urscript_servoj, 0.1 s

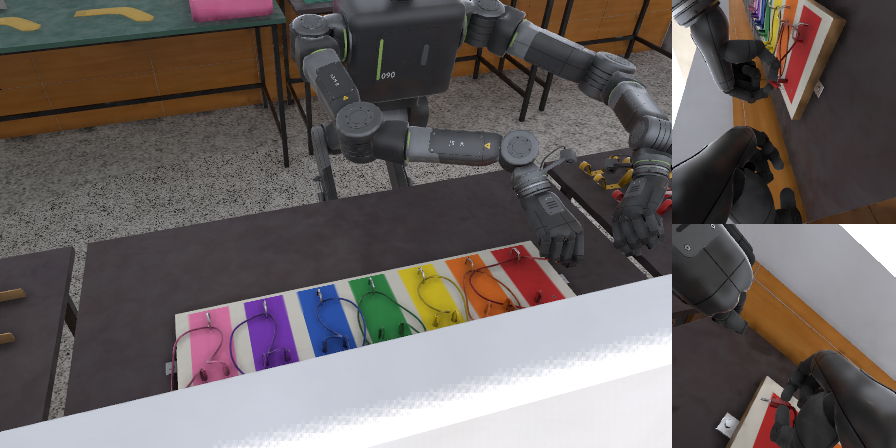R joints 85 -1 -78 60 25 -64 64, 699 90 68, 29 4 -96, 95 10 29, 0, tips 18 35 106, 19 55 108, 6 44 65, -10 42 58, -22 41 52. L joints 82 42 -69 70 87 -40 -74, 732 246 85, 69 15 -71, -21 98 0, 13, tips 18 -27 106, 18 -66 108, 6 -44 74, -10 -40 66, -21 -40 59. Torso joints 191. Base. Camera 1248 -473 748, -74 19 -65, 26 97 -1
servoj([1.4851, -0.0258, -1.3553, 1.0498, 0.4443, -1.1087, 1.1140]) # right
rq_move(255) # right
set_thumb([0.018, 0.035, 0.106]) # right
set_index([0.019, 0.055, 0.108]) # right
set_middle([0.006, 0.044, 0.065]) # right
set_ring([-0.010, 0.042, 0.058]) # right
set_little([-0.022, 0.041, 0.052]) # right
servoj([1.4271, 0.7331, -1.1987, 1.2185, 1.5234, -0.6984, -1.2957]) # left
rq_move(221) # left
set_thumb([0.018, -0.027, 0.106]) # left
set_index([0.018, -0.066, 0.108]) # left
set_middle([0.006, -0.044, 0.074]) # left
set_ring([-0.010, -0.040, 0.066]) # left
set_little([-0.021, -0.040, 0.059]) # left
set_torso([0.191])
set_base([0.000, 0.000, 0.0000])

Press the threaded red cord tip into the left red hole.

servoj([1.5561, -0.0415, -1.4765, 0.9995, 0.5029, -1.0389, 1.0098]) # right
set_thumb([0.018, 0.040, 0.104]) # right
set_index([0.020, 0.052, 0.107]) # right
set_ring([-0.010, 0.043, 0.057]) # right
set_little([-0.021, 0.041, 0.052]) # right
servoj([1.4261, 0.7329, -1.1985, 1.2181, 1.5239, -0.6978, -1.2967]) # left
rq_move(222) # left
set_thumb([0.017, -0.027, 0.106]) # left
set_index([0.018, -0.066, 0.107]) # left
set_middle([0.006, -0.043, 0.074]) # left
set_ring([-0.010, -0.041, 0.066]) # left
set_base([0.000, 0.000, -0.0001])
